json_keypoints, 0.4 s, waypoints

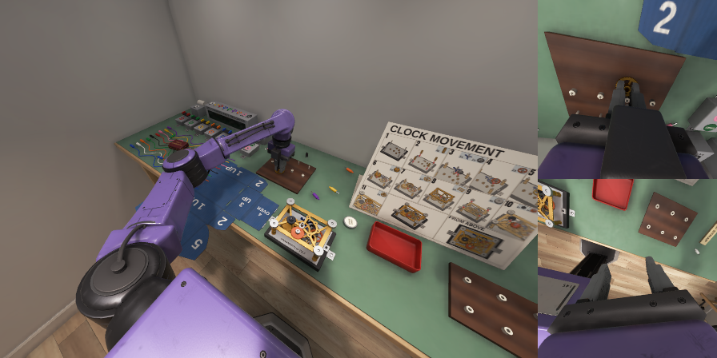R 370 -247 315, 0 0 -100, 46 -89 0, 62. L 609 296 27, 0 0 -100, 6 100 0, 13. Base. Head 32 46. Camera 118 43 538, 58 37 -72, 53 -85 0
{"right": {"points": [369.7, -246.7, 435.0, 351.3, -210.3, 315.0, 389.0, -282.9, 315.1]}, "left": {"points": [608.4, 295.8, 146.7, 609.6, 312.4, 26.8, 607.5, 279.5, 26.7]}, "base": [0.0, 0.0, 0.000], "head": [0.561, 0.811]}

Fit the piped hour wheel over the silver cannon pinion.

{"right": {"points": [369.8, -246.8, 435.0, 351.3, -210.4, 315.0, 389.1, -283.0, 315.0]}, "left": {"points": [607.9, 295.8, 158.6, 608.6, 305.8, 38.7, 607.4, 285.9, 38.6]}}
